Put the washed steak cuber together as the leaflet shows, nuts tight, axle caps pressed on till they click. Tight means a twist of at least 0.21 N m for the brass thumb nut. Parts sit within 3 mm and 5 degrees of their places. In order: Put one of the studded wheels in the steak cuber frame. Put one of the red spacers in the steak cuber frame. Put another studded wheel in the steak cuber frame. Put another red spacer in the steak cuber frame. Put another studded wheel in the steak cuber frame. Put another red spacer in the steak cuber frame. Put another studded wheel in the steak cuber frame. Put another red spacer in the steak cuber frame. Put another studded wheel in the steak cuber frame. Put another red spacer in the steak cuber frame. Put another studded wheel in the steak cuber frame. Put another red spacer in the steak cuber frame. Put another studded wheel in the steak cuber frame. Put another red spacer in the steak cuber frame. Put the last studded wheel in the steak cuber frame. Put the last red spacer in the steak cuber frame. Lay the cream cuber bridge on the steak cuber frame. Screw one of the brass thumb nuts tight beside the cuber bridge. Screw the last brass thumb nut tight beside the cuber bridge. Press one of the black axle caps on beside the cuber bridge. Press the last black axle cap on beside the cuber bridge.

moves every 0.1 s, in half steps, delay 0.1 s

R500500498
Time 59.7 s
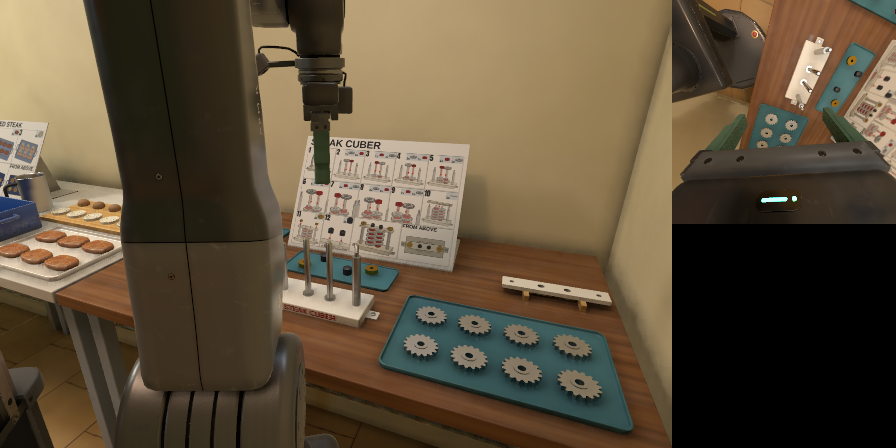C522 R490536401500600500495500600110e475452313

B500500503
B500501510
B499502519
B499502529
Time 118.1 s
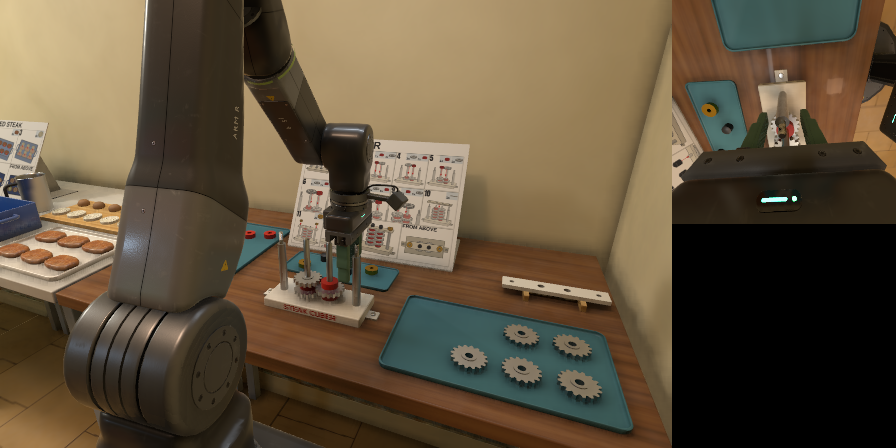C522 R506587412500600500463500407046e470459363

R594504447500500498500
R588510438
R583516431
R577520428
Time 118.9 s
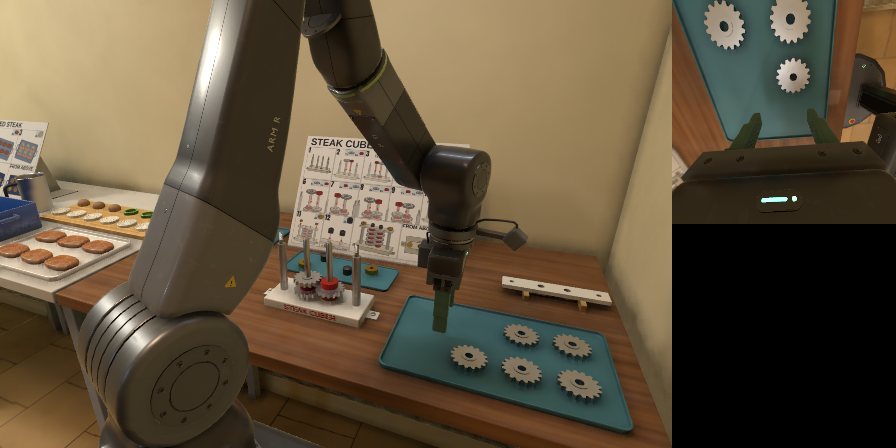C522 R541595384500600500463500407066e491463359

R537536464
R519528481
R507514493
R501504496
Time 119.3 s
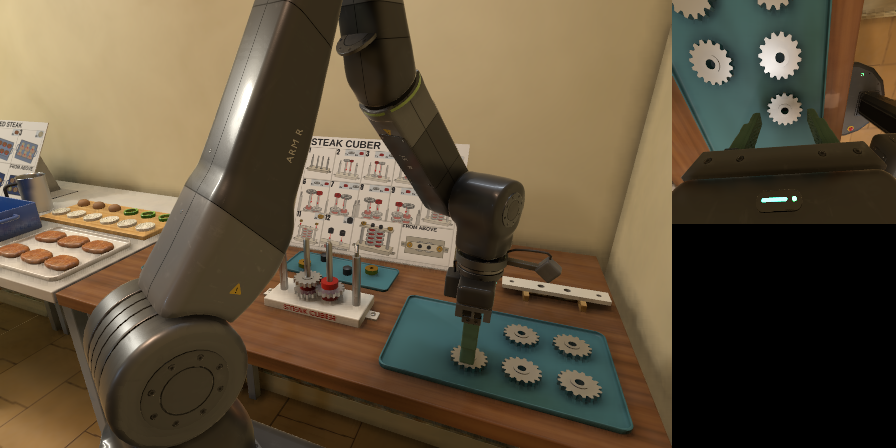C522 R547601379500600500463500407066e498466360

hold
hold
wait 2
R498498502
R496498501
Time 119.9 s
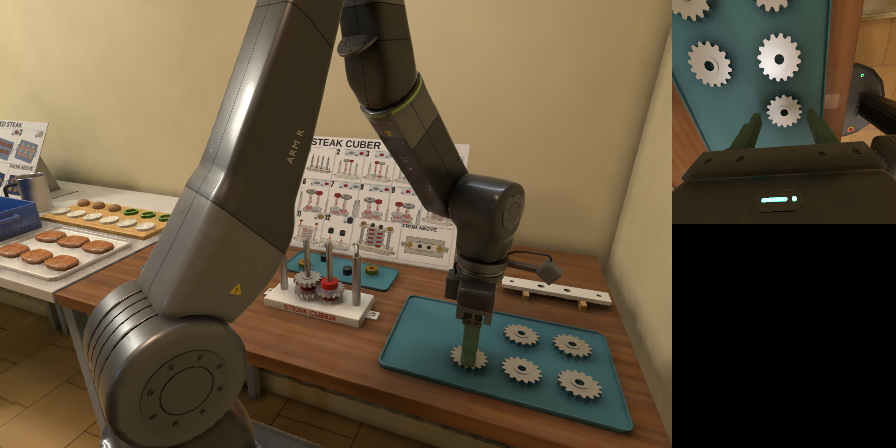C522 R547601379500600500463500407066e498466360

hold
hold
hold
R498510498
R498522498
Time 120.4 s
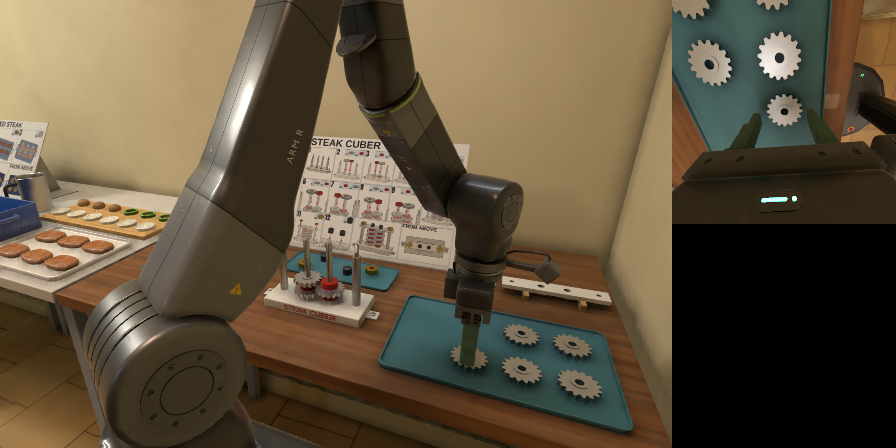C522 R547602379500600500463500407066e498467360

R498526500
R498522500
R498514500
hold
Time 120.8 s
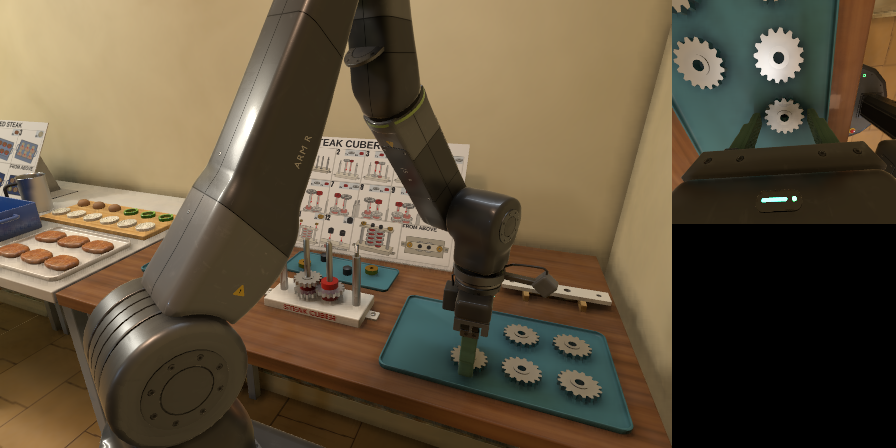C522 R547607379500600500463500407066e501469363

hold
R498498498500500500477
hold
hold
R498498500
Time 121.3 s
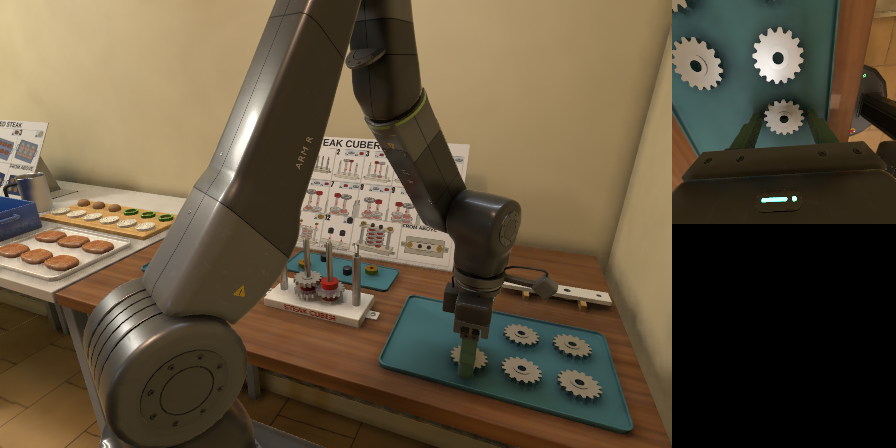C522 R547607379500600500463500407053e501469363

hold
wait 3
R498480500
R496458501
R482434511
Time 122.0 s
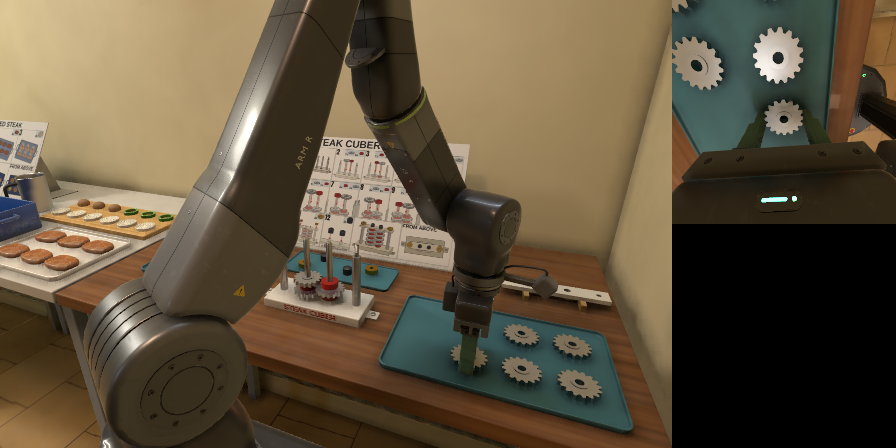C522 R547604379500600500463500407052e498467361

R463420524
R443424537
R432436545
R425442550
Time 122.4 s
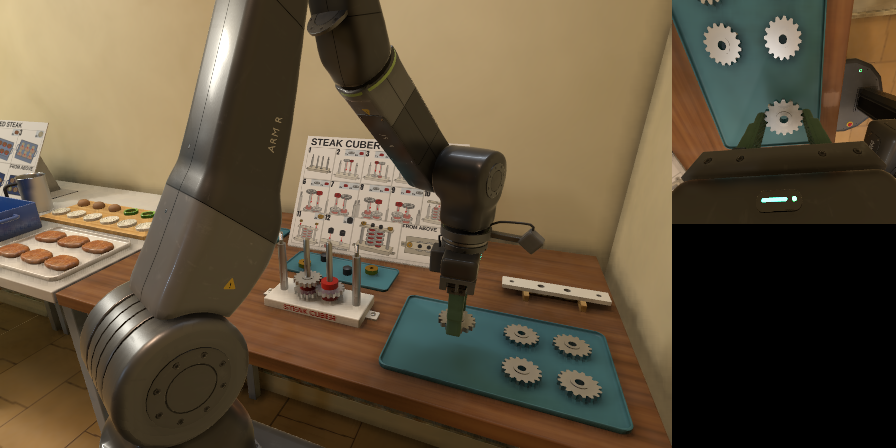C522 R538589385501600500463500407052e483459355

R424442552
R424442552
R424444552
R424448552
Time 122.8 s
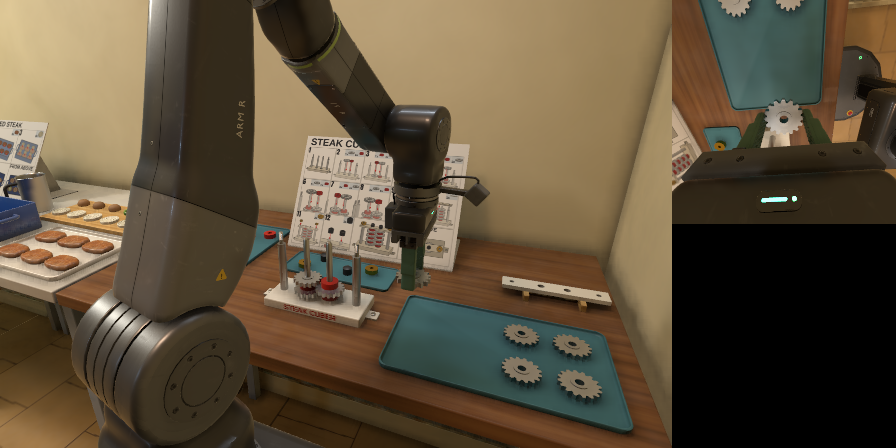C522 R522576397501600499463500407052e470455349

R422454554
R417464557
R415476559
R420494555
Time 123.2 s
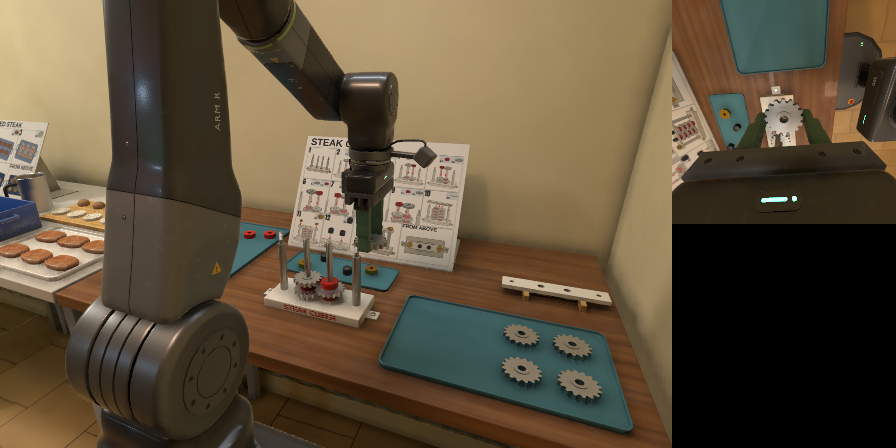C522 R504567409501600500463500407052e463454346

R431508549
R452518534
R474520520
R491512507
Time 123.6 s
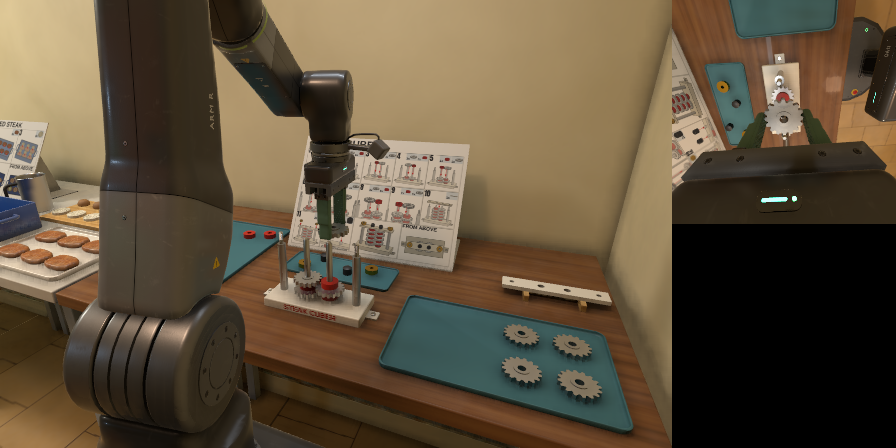C522 R491569418501600499463500407052e461455351

R498504502
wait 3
R500500498
hold
hold
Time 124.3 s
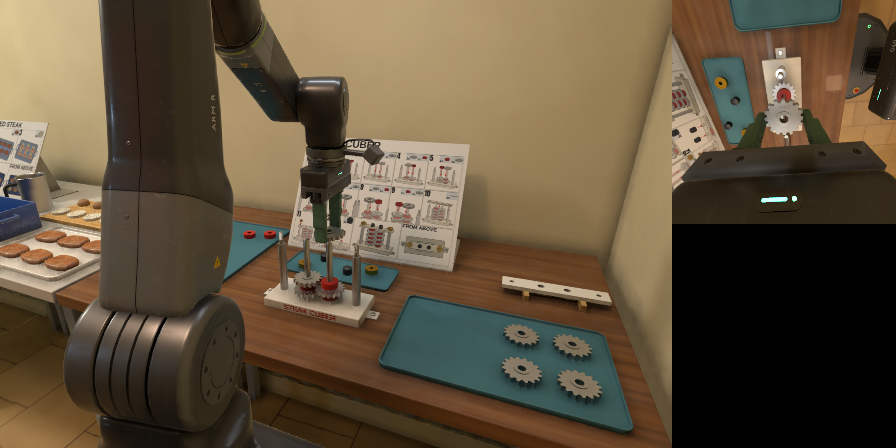C522 R491570419500600500463500407052e461455352

hold
R500508498
R500518498
R500526498
R500530500
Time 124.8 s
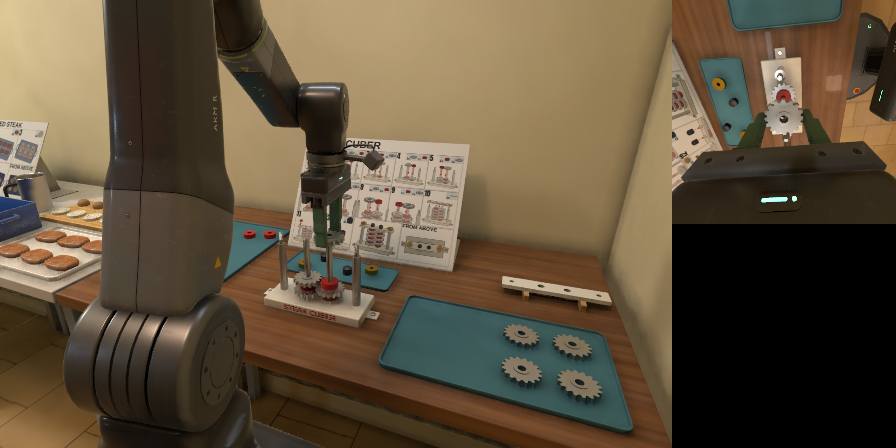C522 R491574419500600500463500407052e462456354

R500544498
R500558498
R500562498
R500560498
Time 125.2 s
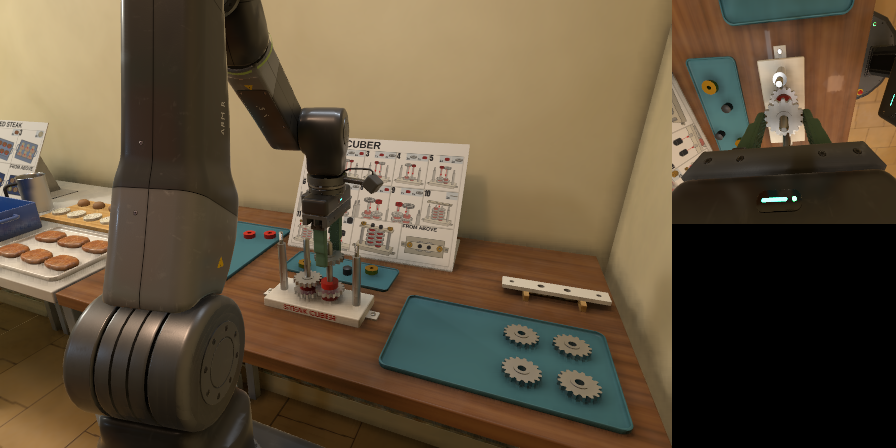C522 R491585419500600500463500407052e463459363

R500546498502500500500
R500530498502500500511
R500512498
hold
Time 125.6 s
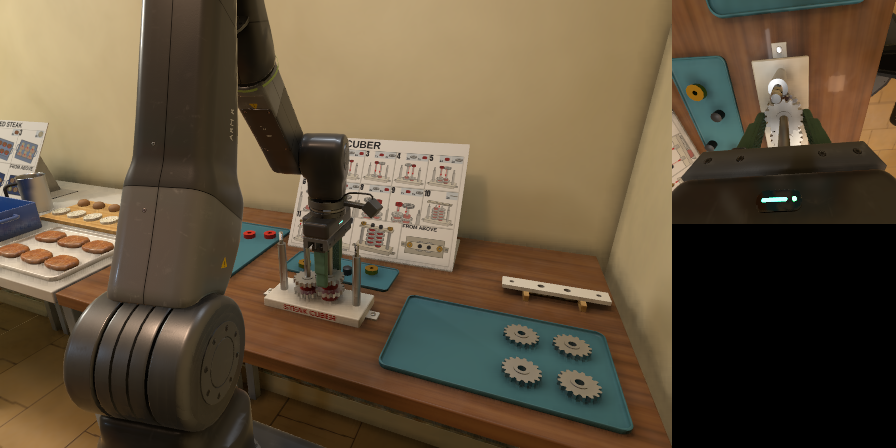C522 R491593419500600500463500407052e464461368

R500498498
hold
hold
R496482499
R487468504
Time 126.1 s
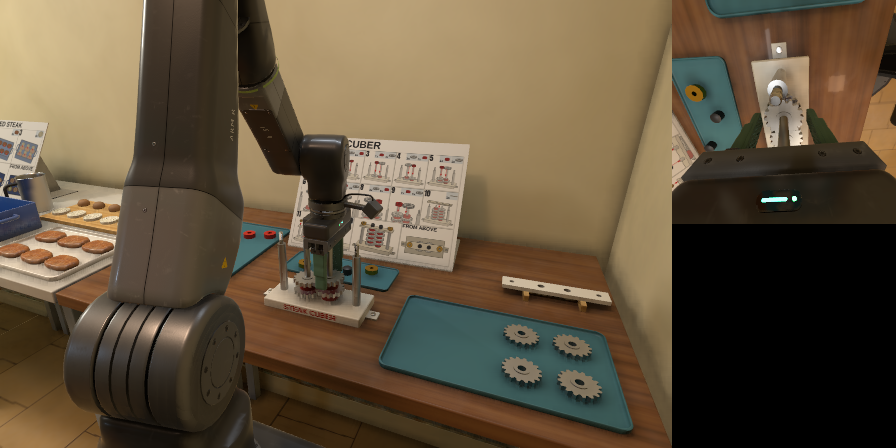C522 R491592419500600500463500407063e464460367

R457470515
R424480528
R407488535
R405494537
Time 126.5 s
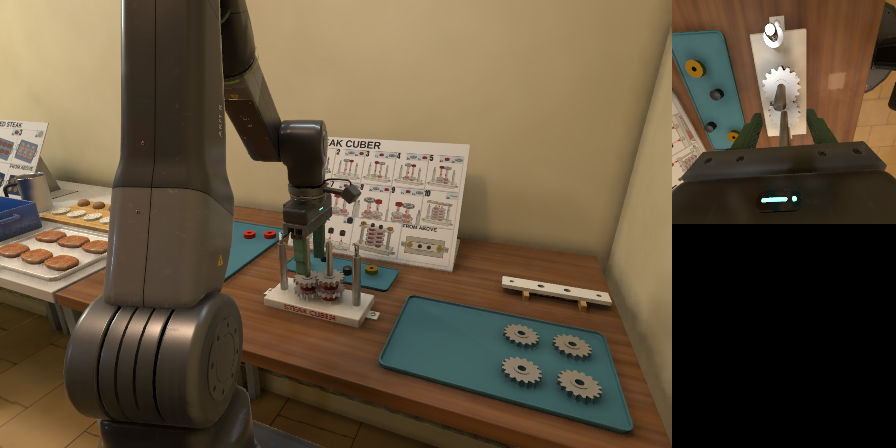C522 R477587424500600500463501407063e458459365

R404498539
R407498545500500502483
R421500560
R437504575
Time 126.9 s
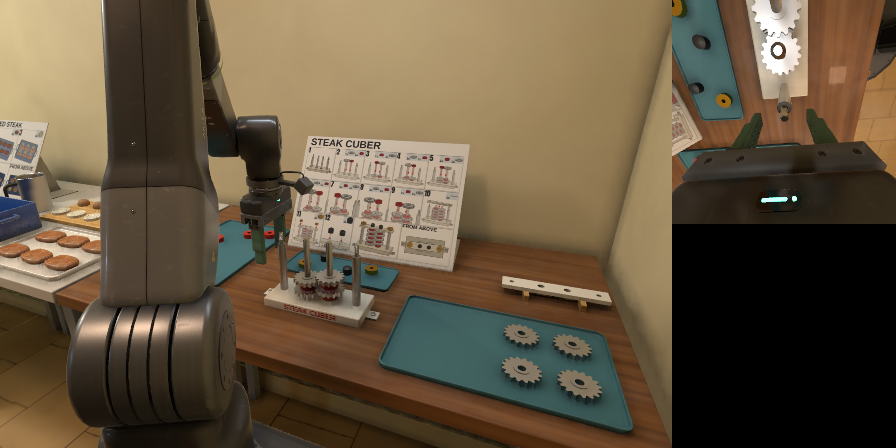C522 R457586435500600500463500407063e450462370

R453508587
R464510595
R470512596
R470510596
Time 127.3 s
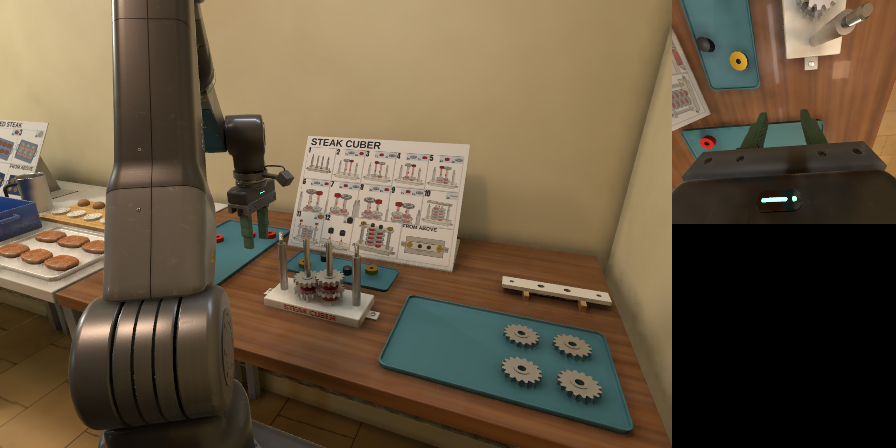C522 R448589455500600499463499407046e445470385

R470510596
R470510596
R470510594
R470510594
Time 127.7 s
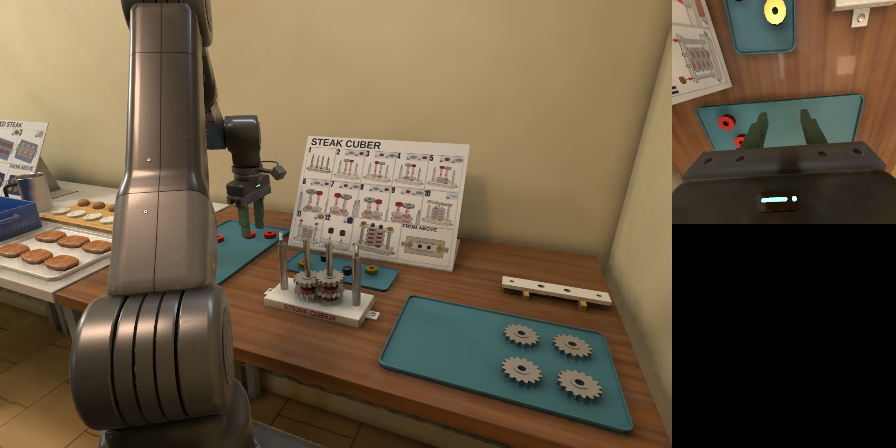C522 R442591477500600499463499407046e441482399

R470510594
R470512594
R474522583
R480532568
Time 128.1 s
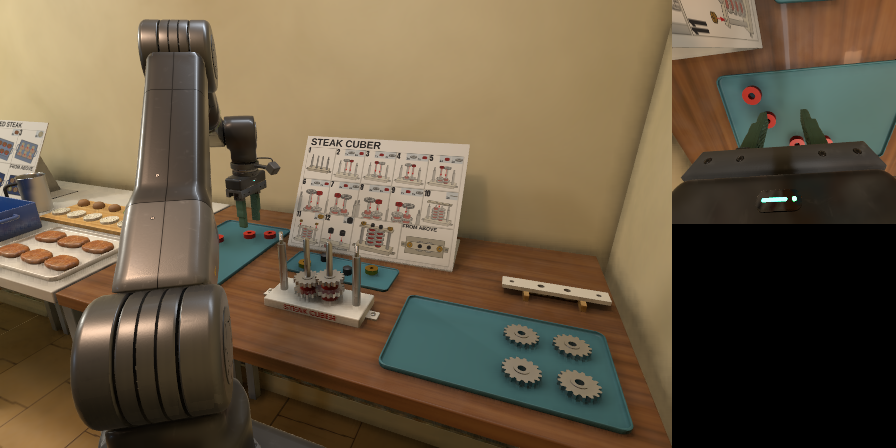C522 R435595497500600499463499407046e437499412

R488532545
R494524521
R497510506
hold
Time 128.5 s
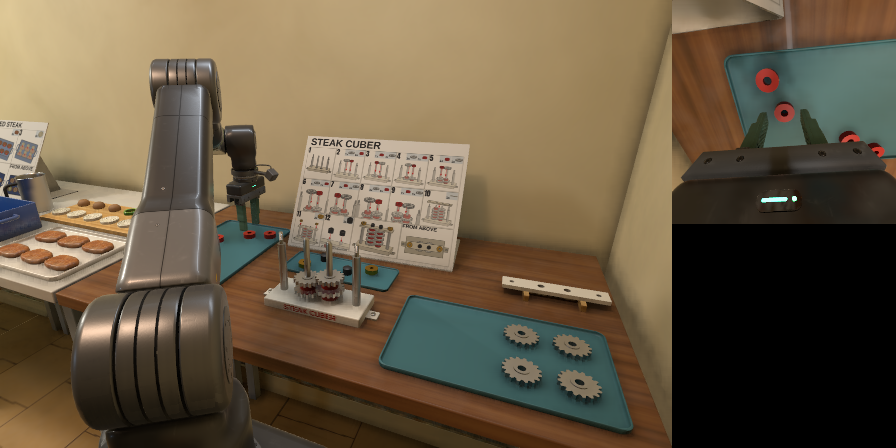C522 R433600504500600500463500407046e436507418

hold
R502498498
R502500498
R498512498
R494522497500502500500
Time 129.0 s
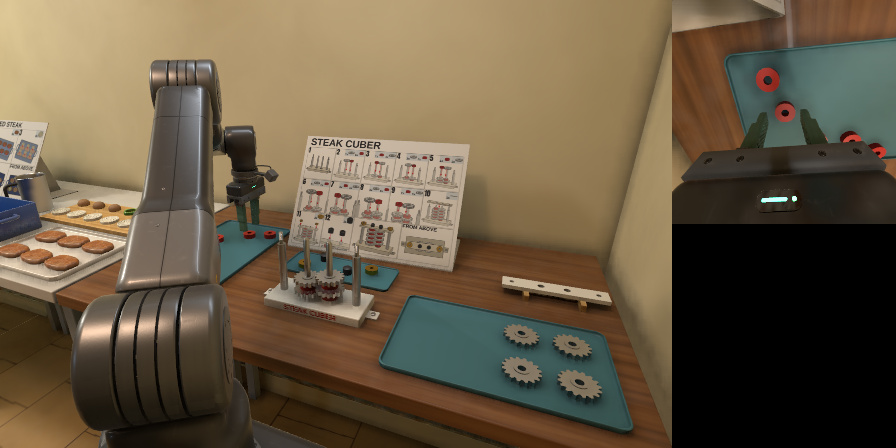C522 R433602504500600500463500407046e435508418

R496526497
R500520498
R500510498
R500502498
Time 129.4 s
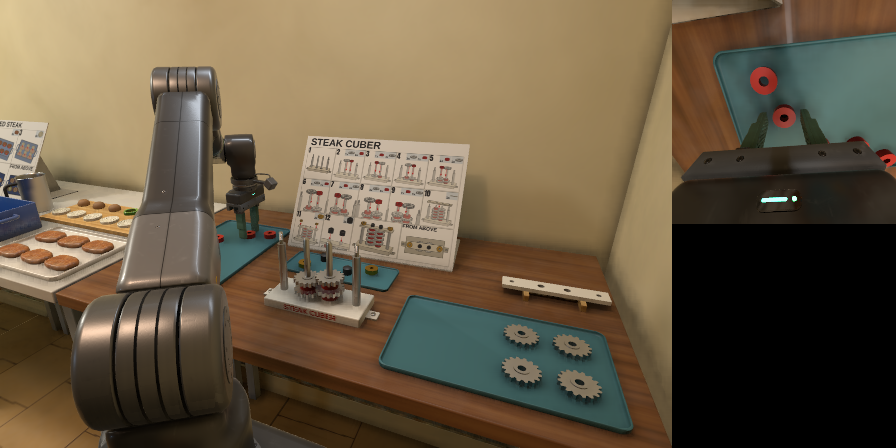C522 R432606504500600500462500407046e435510419

hold
R502498498500500500474
hold
hold
R501498496
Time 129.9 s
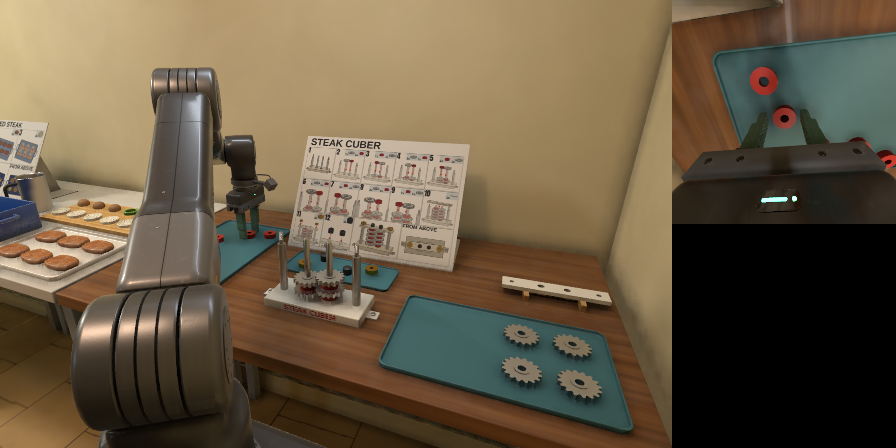C522 R432606504500600500462500407044e435510419

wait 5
R500498498
hold
hold
R501478496
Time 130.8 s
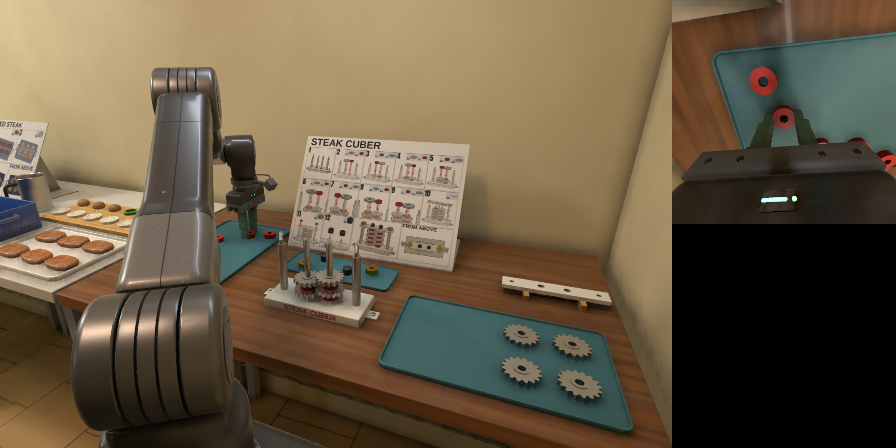C522 R432606504500600500462500407029e435510419

R503458492
R514436476
R526426456
R540434434
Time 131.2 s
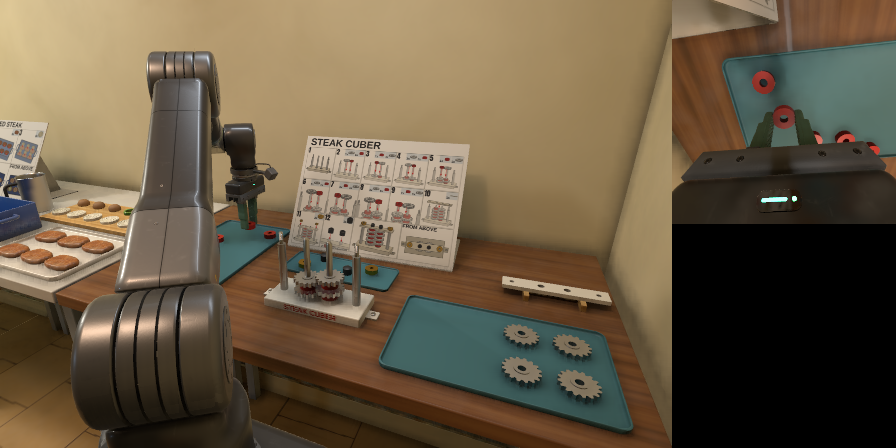C522 R435594499500600500462500407029e437500413

R548452419
R551460413
R551460413
R551460413
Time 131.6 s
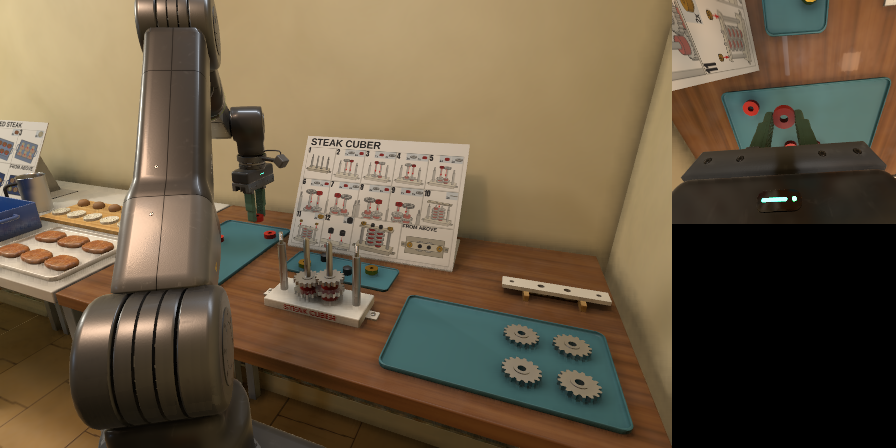C522 R446585481500600500462500407029e443482399

R551462411
R551462411
R551460413
R551460413
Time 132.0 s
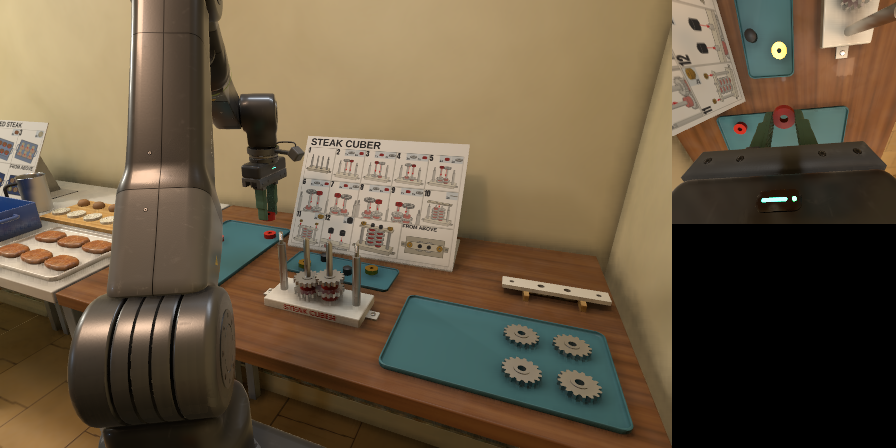C522 R457577463500600500462500407029e449469384

R553462414
R551462413
R551462411
R552466409
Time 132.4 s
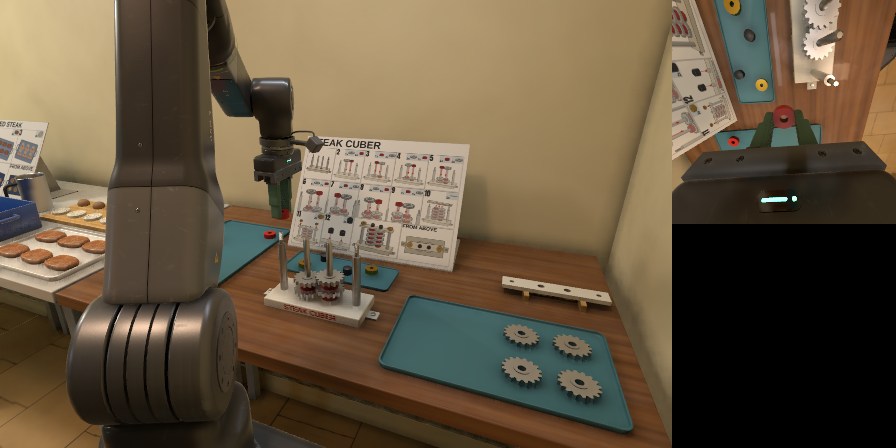C522 R468569444500600500462500407029e454460367

R551474411
R548490417
R544504428
R531514450
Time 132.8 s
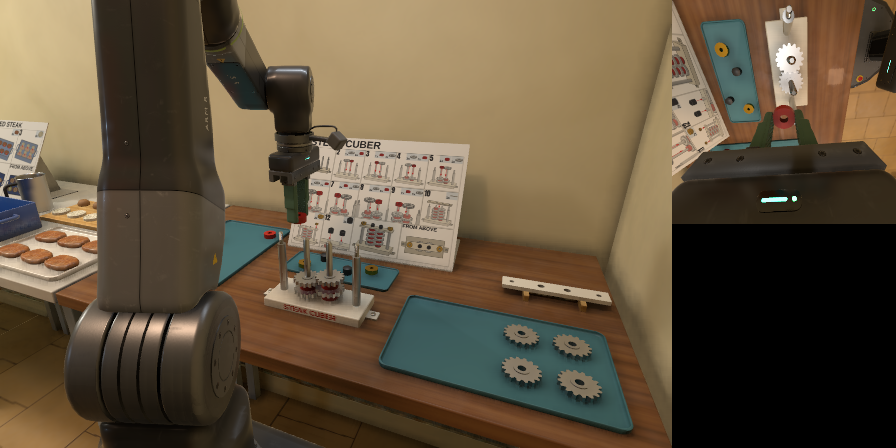C522 R478567426499600500462500407029e458455353

R515518472
R506514491
hold
hold
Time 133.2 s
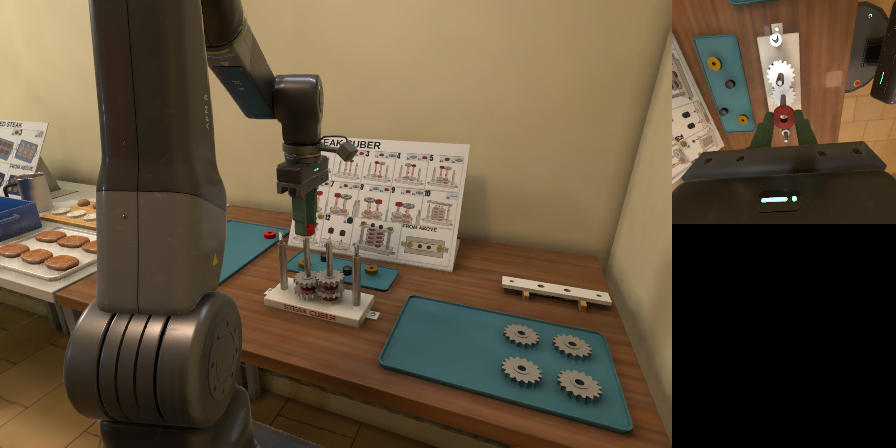C522 R480569423500600500462500407029e458455352

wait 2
R500498498
R500504498
R498514500
R498524502500498500500
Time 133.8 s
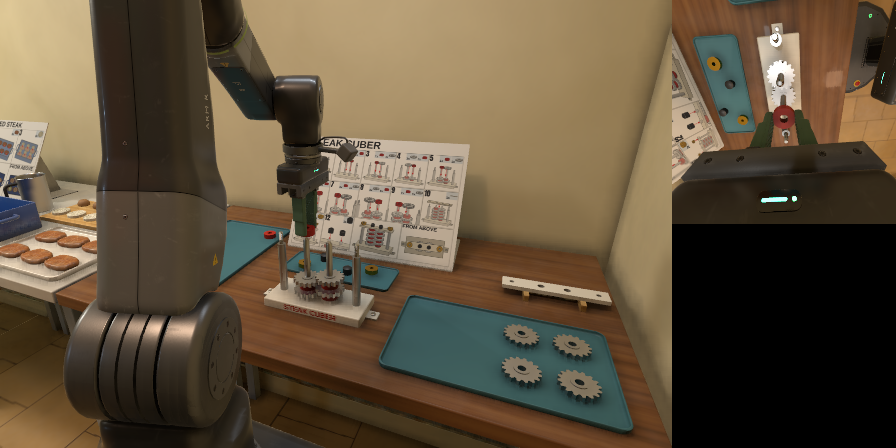C522 R480571423500600500462500407029e458455353

R500528500
R500536498
R500550498
R500560498
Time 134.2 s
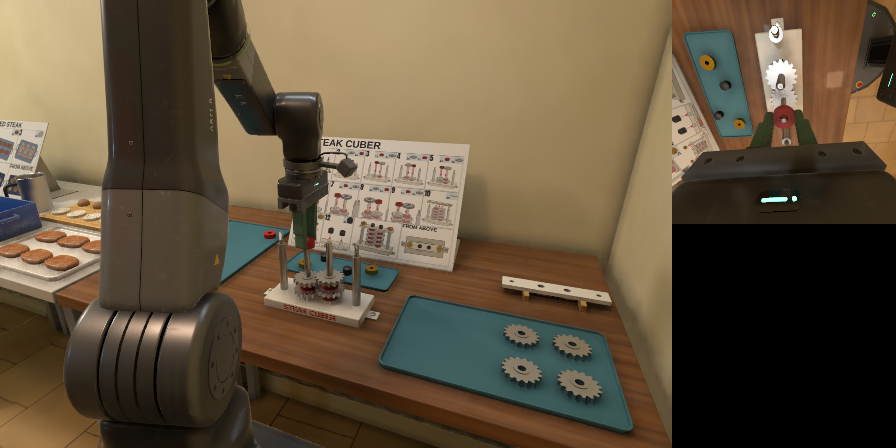C522 R480579423500600500463500407029e459457359

R500564498
R500554498
R500538498502500498500
R500520498502500498516
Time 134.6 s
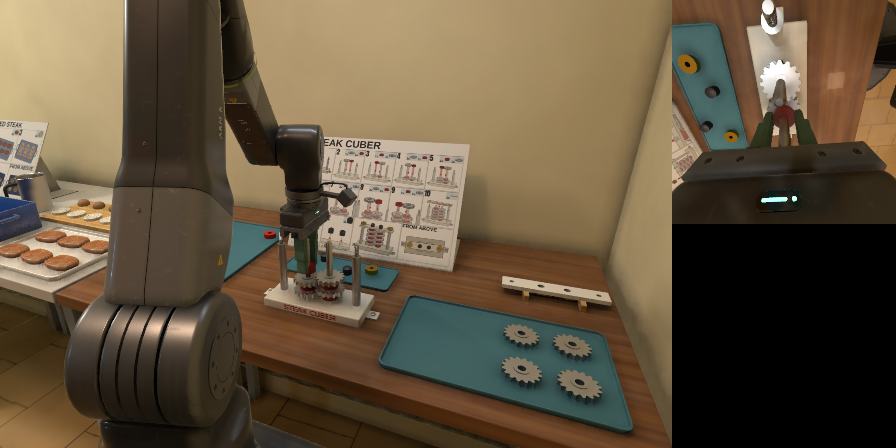C522 R480591423500600500463500407029e459461368

R500508498
hold
hold
hold
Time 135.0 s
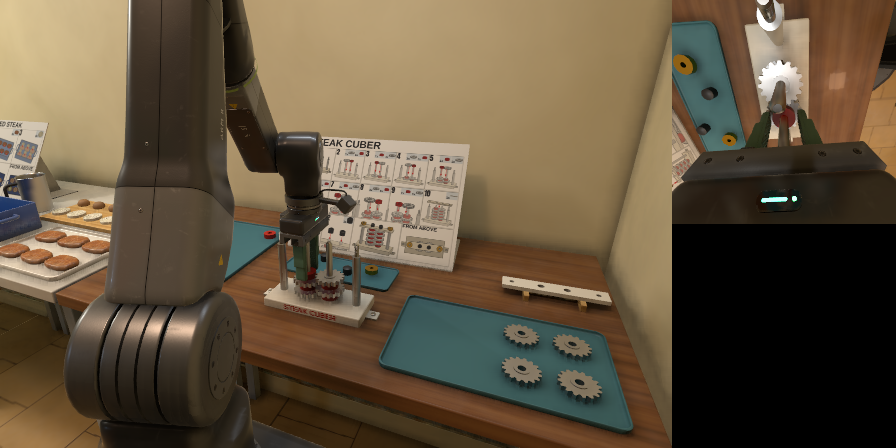C522 R480592423500600500463500407045e459461369

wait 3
R503482496
R511468494
R541470483
R574480470
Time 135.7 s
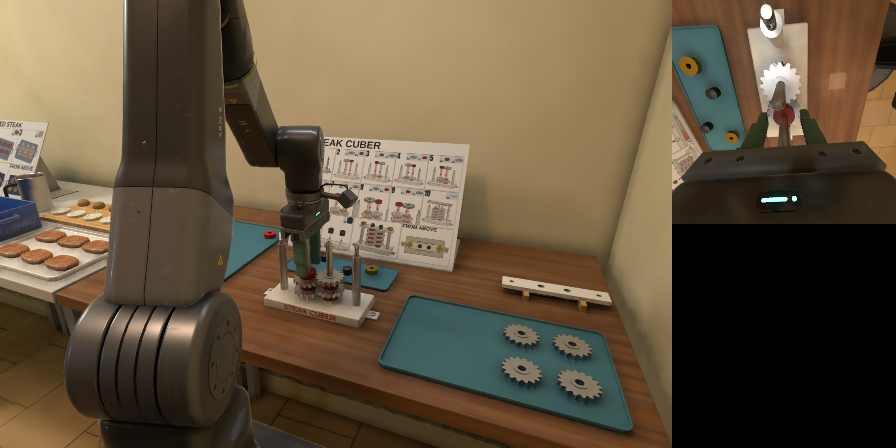C522 R482588422501600500463500407045e461459364

R591488463
R594494461
R593496463500500500500
R595498463500500500520
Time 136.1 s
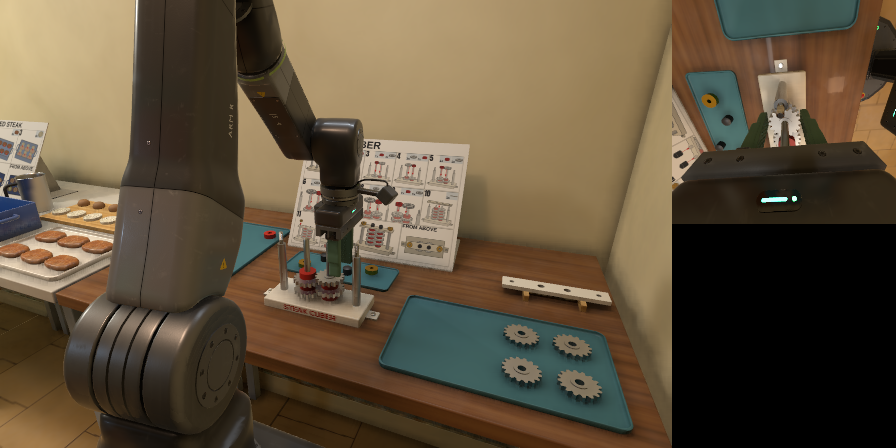C522 R501586414500600500463500407045e469459361

R595502463
R597506466
R598512470
R598516472
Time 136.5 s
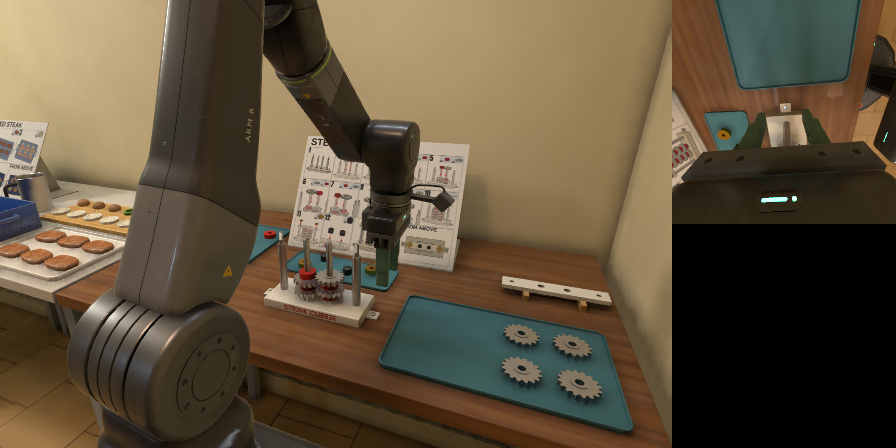C522 R522586407499600501463500407065e479461362

R596516474
R596516474
R598516474
R598516474
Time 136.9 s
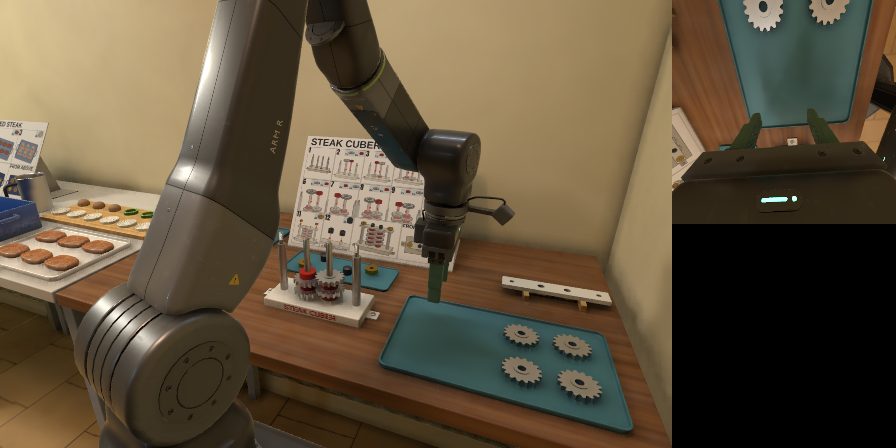C522 R544590401499600501463500407065e492466365

R596516474
R593518475
R583526477
R566536481
